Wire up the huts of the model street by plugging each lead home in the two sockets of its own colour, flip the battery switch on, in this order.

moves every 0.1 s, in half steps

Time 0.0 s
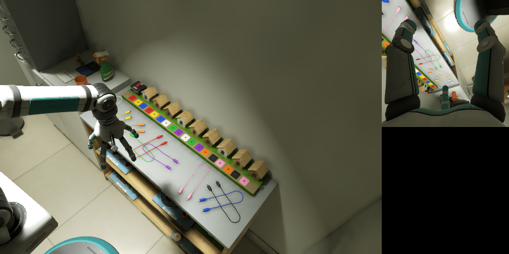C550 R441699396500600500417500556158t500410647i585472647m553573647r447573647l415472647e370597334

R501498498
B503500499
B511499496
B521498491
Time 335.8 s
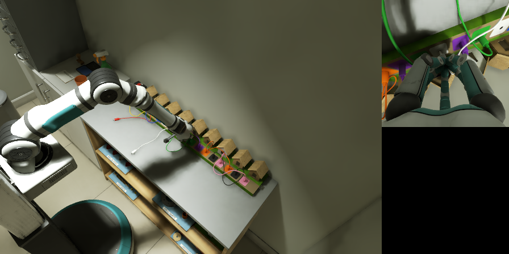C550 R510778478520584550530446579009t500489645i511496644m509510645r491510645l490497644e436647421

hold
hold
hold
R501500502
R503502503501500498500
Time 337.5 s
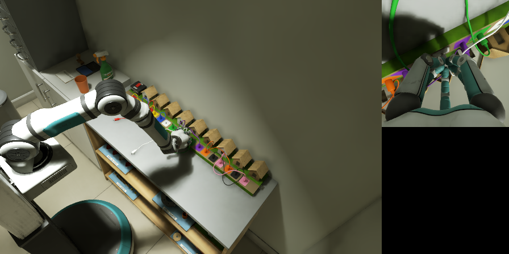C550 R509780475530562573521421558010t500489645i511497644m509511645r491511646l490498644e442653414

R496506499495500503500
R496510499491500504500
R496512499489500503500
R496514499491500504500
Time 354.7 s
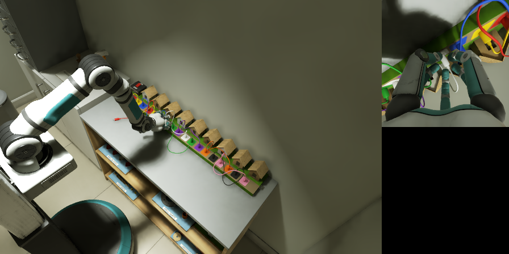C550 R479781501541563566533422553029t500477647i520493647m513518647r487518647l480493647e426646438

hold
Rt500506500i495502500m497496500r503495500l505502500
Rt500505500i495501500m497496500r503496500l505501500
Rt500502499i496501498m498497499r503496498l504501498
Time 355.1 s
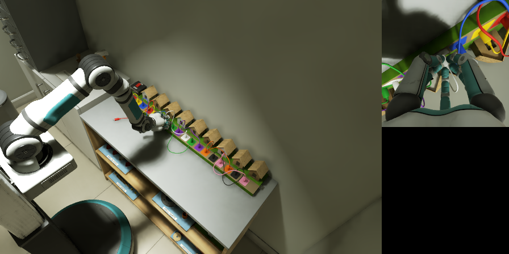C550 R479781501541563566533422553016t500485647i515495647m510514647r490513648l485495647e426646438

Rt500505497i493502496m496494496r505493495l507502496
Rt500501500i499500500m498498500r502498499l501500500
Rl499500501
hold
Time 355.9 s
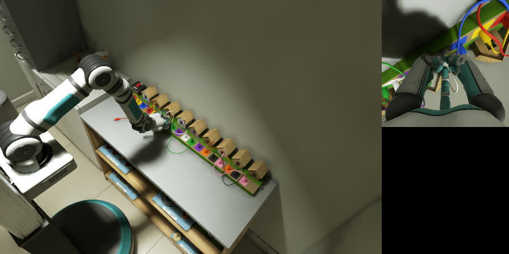C550 R479781501541563566533422553013t500487647i513496647m509512648r491512648l487496646e426646438

R499502498502500499500m496498498r504498498
R499502496
R499502496502500499500m496498498
Rr504497498
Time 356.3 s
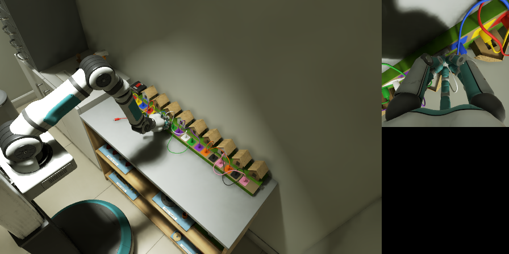C550 R479781501542561567532421552013t500487647i513496647m509512647r491512648l487496646e426647438

Rm495497498
Rr505497497
Rm495497497
R497504495497500503500
R496506493493500504500m495497497r505497497
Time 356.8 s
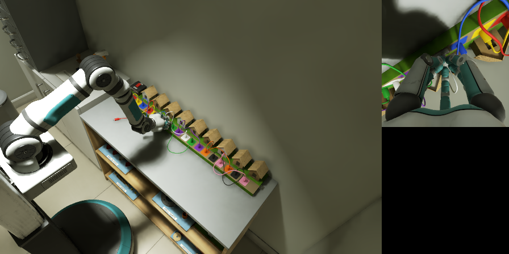C550 R479781501541562567533421552012t500487647i513496647m509511647r491511647l487496646e426647438

R498508493493500504500m494497497
R497512495493500504500
R497514495r506496497
R497514497m494495496r506495496
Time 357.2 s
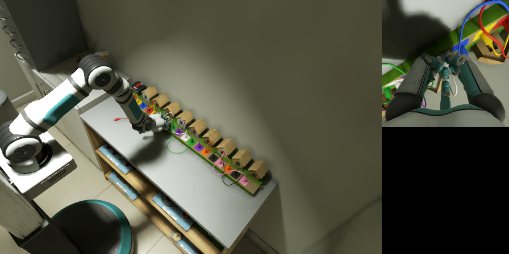C550 R479782500540565565534424555014t500487647i513496647m509513647r491513647l487496646e426646438

R499514498m494494496r506494496
R500512500m494493496r506493496
Rm494492496r507492496
Rm493491495r507492495
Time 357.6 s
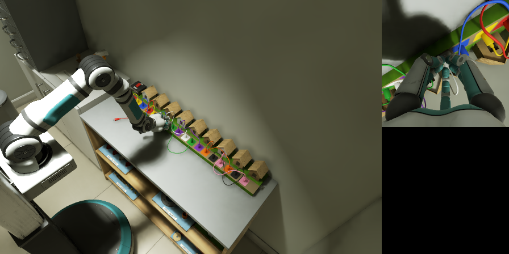C550 R479783501540565565534424555015t500487647i513496647m509514647r491514647l487496646e426647438

Rr507491495
Rm492491495
Rt500498500i502500500m493492495r506492495l498499500
R499504498500500500500t500495500i505499500m496495495r503495495l495498500
R498498499504500499500t500492500i508498500m498498495r501499495l492497500
R499494498505500497500m499500495r500500495
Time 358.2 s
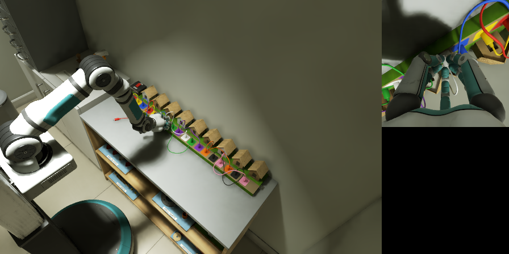C550 R479782501541563566533423554016t500482647i516495646m509512646r491512645l484495646e426647438

R499492496505500497500m500501497r500502497
R499492496505500497500i502499500m500503499r499503499
Rt500499500m501504501r497504503
Rm503504503r497504504
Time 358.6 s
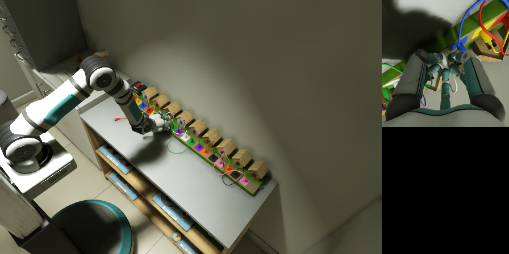C550 R479781501542561568532421552021t500478647i521493647m509514643r490515643l479493646e426647438

Rm504503503
R497496497m503503503
R484484483497502503500r499501501
R467468469494504507500
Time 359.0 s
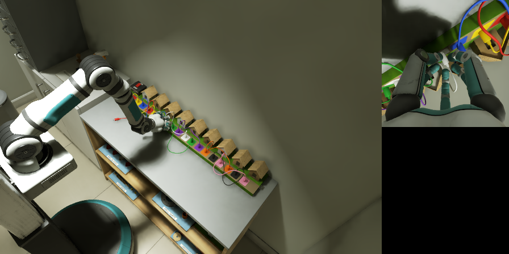C550 R478780499542562567533421552027t500478647i521493647m513518646r488518646l479493646e426645437

R447454467484510514500
R430452475471516523500
R430460492466518528500
R437470504464516528500
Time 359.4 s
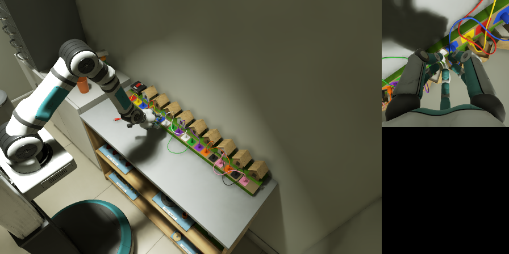C550 R465772494537578551549437560028t500478647i521493647m513518646r487518647l479493646e413629436

R450478510467510524500
R458482512468504519500
R463486515469504517500
R461490517468506519500
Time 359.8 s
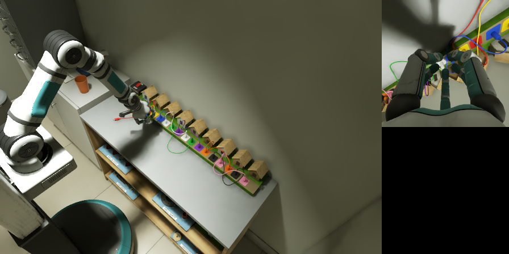C550 R455769496527592529560461570028t500478647i521493647m513518646r487518647l479493646e404624438

R457490522467514524500
R454490527466526535500
R451492531466536543500
R450494532466542549500
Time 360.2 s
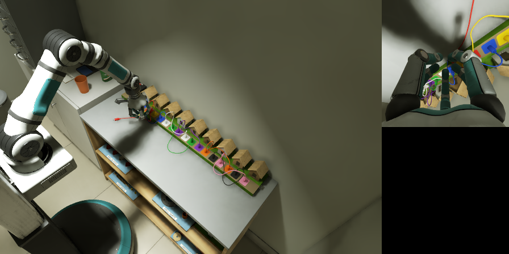C550 R445767501506600502577494564028t500478647i521493647m513518646r487518647l479493646e402628445

R452496533469544554500
R455500532472540559500
R459504529477534556500
R463510523481526551500
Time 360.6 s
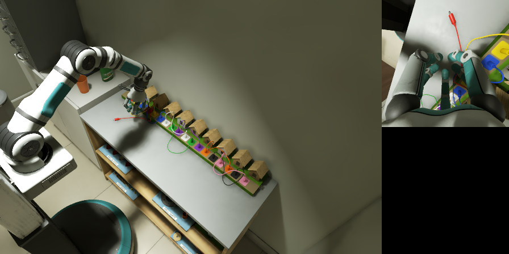C550 R434767508465593485585538537028t500478647i521493647m513518646r487518647l479493646e409644453

R467516516485516540500
R470522511491508527500
R481516503
R492506498499500504500
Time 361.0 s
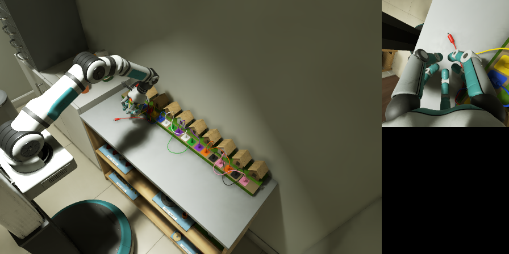C550 R427771511446582481578557526028t500478647i521493647m513518646r487518647l479493646e413657457

hold
hold
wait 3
R501498496
hold
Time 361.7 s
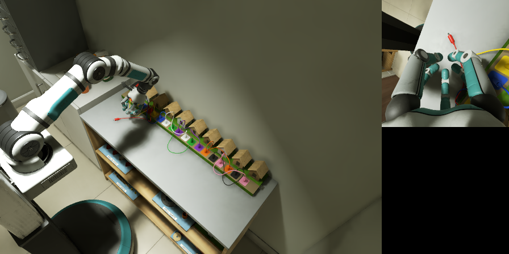C550 R427771511446582481578557526028t500478647i521493647m513518646r487518647l479493646e413657457

hold
hold
R465524501
R430548507502502501500
R424558507
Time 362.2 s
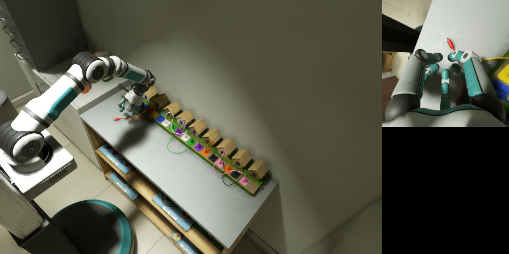C550 R420776512446582482578557526028t500478647i521493647m513518646r487518647l479493646e410658459

R443552504
R462546502500502500500
R477540502
R488534499502502501500
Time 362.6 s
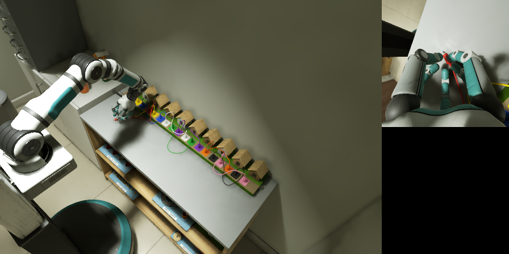C550 R411786513446582482578557525028t500478647i521493647m513518646r487518647l479493646e407663463

R494526498
R497514497
R499504498
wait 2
Rt500503500i497501500m499499501r502499501l503501500
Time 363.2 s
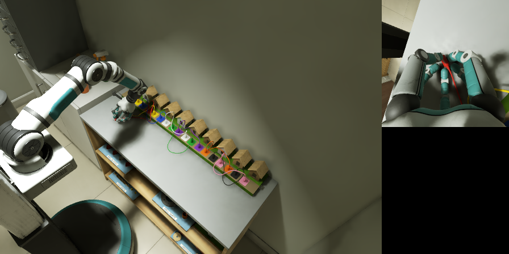C550 R410790513446582483578557525025t500478647i521493647m512516646r487515646l479493646e408665463

Rt500505500i495501500m498498501r503498501l504502500
Rt500505500m498498501r503498501
Rt500505500i495502500m498497501r504497500l504502500
Rt500505500i496502500m497497501r503498500l504501500
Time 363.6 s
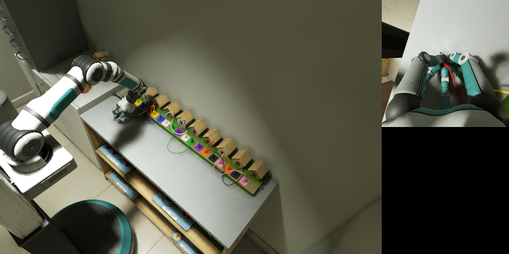C550 R410790513445582483578557525015t500484647i515495647m510512646r490512647l483495646e408665463

Rl504501500
Rt500502499i496501498m497498498r503497498l503501498
Rt500501500i499500500m498500500r502500500l502501500
Rr502500500
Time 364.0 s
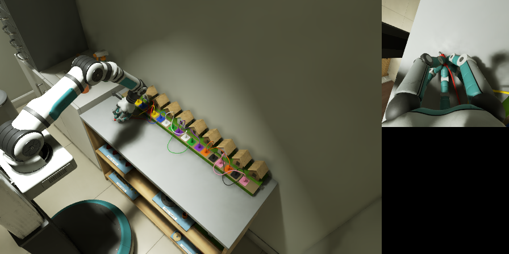C550 R410790513445582483578557525012t500487646i513496646m509511647r490511647l487496646e408665463

R501498498m498500500r503500500
Rl501500500
hold
Rr504500499
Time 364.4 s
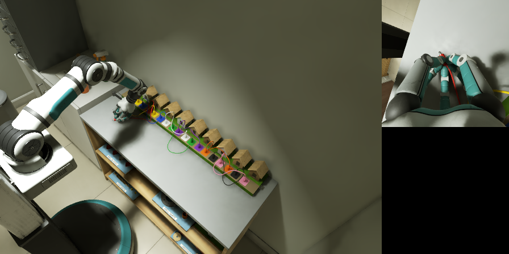C550 R410790513445582483578557525011t500487647i513496647m509511647r491510647l487496647e408665463

R499494498m497500499
R499484498
R498466499501498496500r504500499
R495444503501496490500
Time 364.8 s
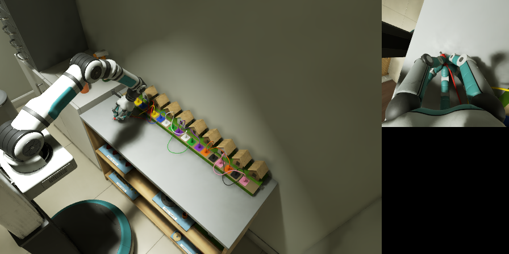C550 R410786513447583483579556526012t500487647i513496647m509511647r491511647l487496647e407662463

R489436512499488471500m496500498
R481438526496476443500
R478450538499470423500r504500498
R480462546509470420500m495500499r505500498
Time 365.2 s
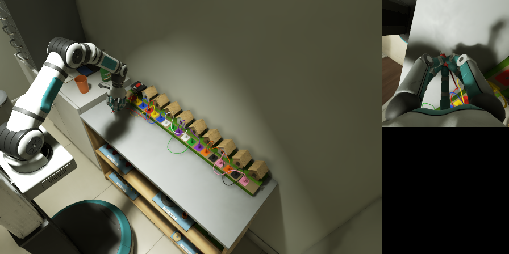C550 R407775520490597477589519540012t500487647i513496647m509511647r491511647l487496647e392646464

R489474549519470426500
R498480553527472437500m495499499
R506486557534474449500
R512490563539476463500r505499498
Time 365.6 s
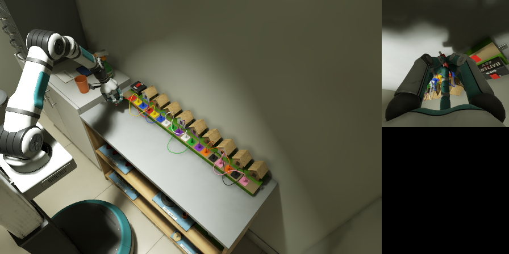C550 R409771532533594500578472556012t500487647i513496647m509511647r491512647l487496647e376638463

R520494565540476473500m495499498
R531502570540480482500r506499498
R542514577537484491500
R544524569528490497500m494499498
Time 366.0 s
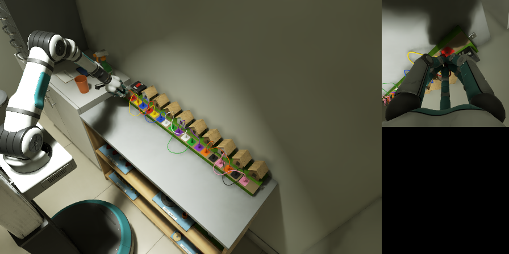C550 R416773549541586529567450555011t500487647i513496647m509511647r491511647l487496647e376640465

R539530547517498498500r506498498
R526522526m494498498
R512510509504500499500
hold
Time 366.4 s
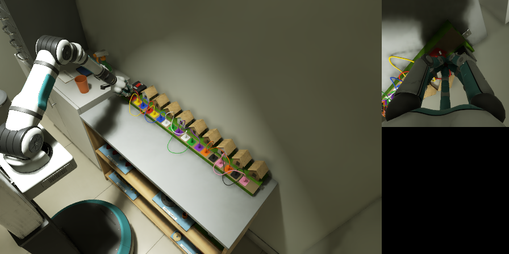C550 R420777554542584533567446552011t500487647i513496647m508511647r491511647l487496647e379646468

Rm494498497
Rr507499498
Rr507499497
hold
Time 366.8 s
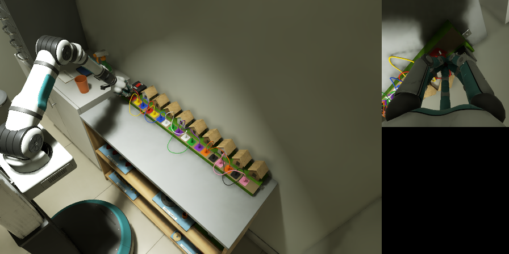C550 R420777554542584534566446552010t500487647i513496647m508510647r492510647l487496647e380647468

hold
Rm494499498
R501498496
R512500495
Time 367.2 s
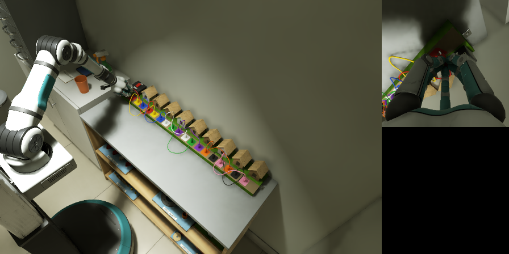C550 R420777554542584534566446552010t500487647i513496647m508510647r492511647l487496647e380647468

R527502493499500498500
R526504494
R517506498m493500498
R510504501r508499498
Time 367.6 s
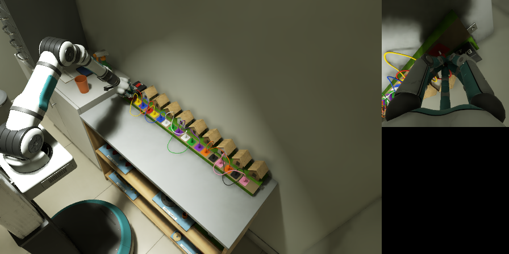C550 R425778554543584533566446552010t500487647i513496647m508511647r492511647l487496647e382648468

R509502498
R505502495504500493500r508499497
R500502492510500486500
R494500492515500483500
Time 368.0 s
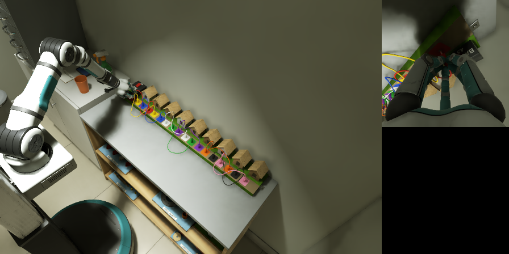C550 R426779553548580536562440550011t500487647i513496647m508511647r492511647l487496647e382649468

R492500490516500479500m493499497
R490502489519500474500
R488506489521500475500
R488506491521498476500
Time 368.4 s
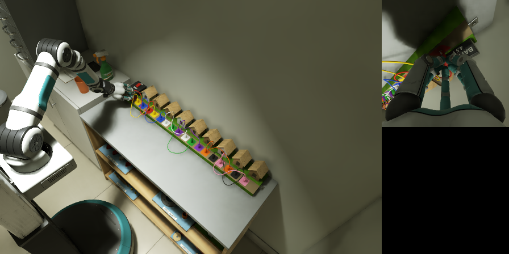C550 R424780552561565546550424541011t500487647i513496647m508511647r492511647l487496647e377651470

R488506491514500485500
R489506493503500497500
R493506494497500503500
R497504495
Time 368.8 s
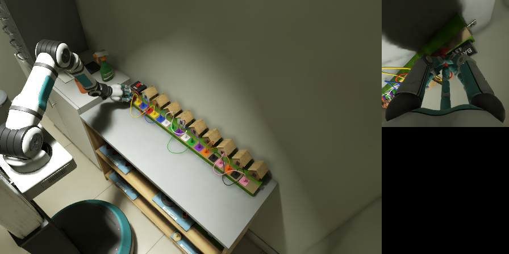C550 R422780551563561549548421538013t500487647i513496647m508513647r492513647l487496647e375653471

Rm493497497r507496496
Rm493496497
Rr507495496
R501502496497500503500m492495496
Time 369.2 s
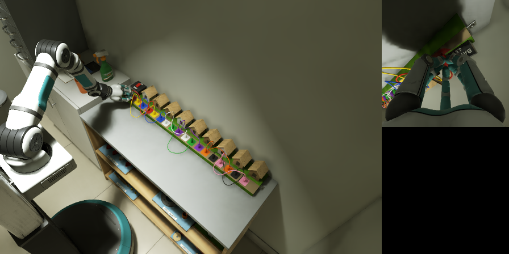C550 R422780551562561549548421538013t500487647i513496647m508513647r492513647l487496647e375653471

R501506496497500505500r507494496
R501506496497500505500
Rm493495496r507494495
Rm493494496
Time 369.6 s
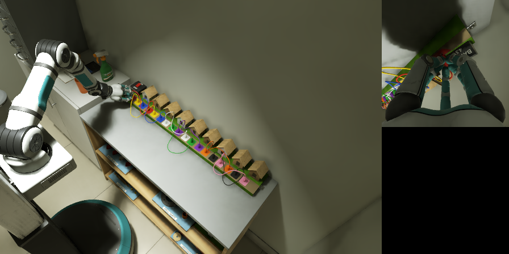C550 R422781551561563548549422539012t500487647i513496647m508512647r492512647l487496647e376653471

Rr508493495
Rm493494496
R502506494497500503500
R500510494494500507500m493494496r507493495
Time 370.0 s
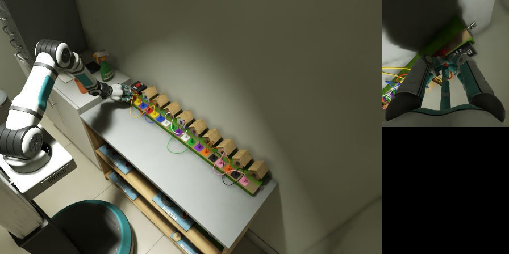C550 R422781551561564548550423540011t500487647i513496647m508512647r492512647l487496647e376652471

R500512494494500507500
R500514494494500507500
R500516494m493493495
R502520494r507492495
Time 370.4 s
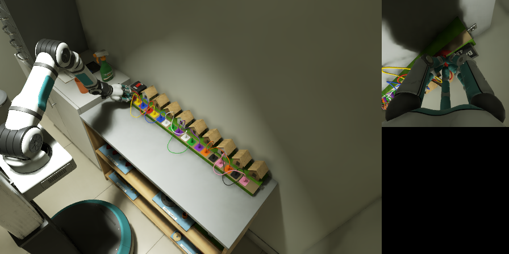C550 R422781551559566546551425541013t500487647i513496647m508513647r492513647l487496647e376652471

R502520494
R503518495r508490495
R504512499m492492494r508490494
Rm493491494
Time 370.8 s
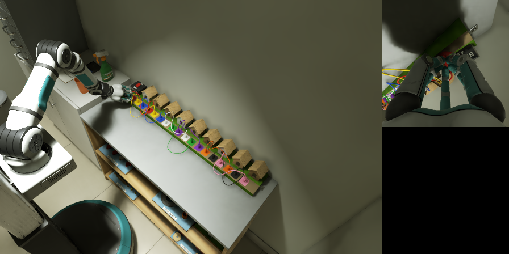C550 R422782551559566546551425541011t500487647i513496647m508512647r492512647l487496647e376653471

hold
hold
R501506496500500500500t500497500i502499500m494494495r506494494l497499500
R503498497501500498500t500493500i506498500m497498496r503497495l494498500
R503496497503500497500t500491500i508498500m499502496r501501495l492498500
